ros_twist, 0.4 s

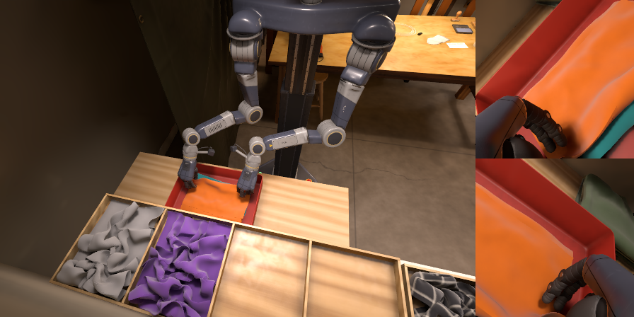R 415 -405 44, -7 0 -100, 99 -9 -7, 15, tips 15 33 124, 25 63 127, 6 63 125, -10 41 61, -22 39 56. L 401 -158 43, -6 2 -100, -97 23 7, 14, tips 15 -33 124, 24 -60 125, 6 -63 125, -10 -41 62, -21 -39 57. Base. Camera 925 16 1017, -57 -21 -80, -26 96 -7

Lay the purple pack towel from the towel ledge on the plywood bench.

right_twist: {linear: {x: 0.001, y: 0.000, z: 0.000}, angular: {x: 0.00, y: 0.00, z: 0.00}}
right_gripper: {position: 0.026}
right_thumb: {thumb_x: 0.002, thumb_y: 0.004, thumb_z: -0.001}
right_index: {index_x: -0.002, index_y: -0.003, index_z: -0.002}
right_middle: {middle_x: 0.000, middle_y: -0.005, middle_z: 0.000}
right_ring: {ring_x: 0.000, ring_y: -0.001, ring_z: 0.008}
right_little: {little_x: -0.002, little_y: -0.001, little_z: 0.010}
left_twist: {linear: {x: 0.000, y: 0.000, z: 0.000}, angular: {x: 0.00, y: 0.00, z: 0.00}}
left_gripper: {position: 0.027}
left_thumb: {thumb_x: 0.001, thumb_y: 0.000, thumb_z: 0.000}
left_index: {index_x: -0.002, index_y: -0.001, index_z: 0.003}
left_middle: {middle_x: 0.000, middle_y: 0.003, middle_z: 0.000}
left_ring: {ring_x: 0.000, ring_y: 0.000, ring_z: 0.008}
left_little: {little_x: 0.000, little_y: 0.000, little_z: 0.000}
cmd_vel: {linear: {x: 0.000, y: 0.000}, angular: {z: 0.000}}
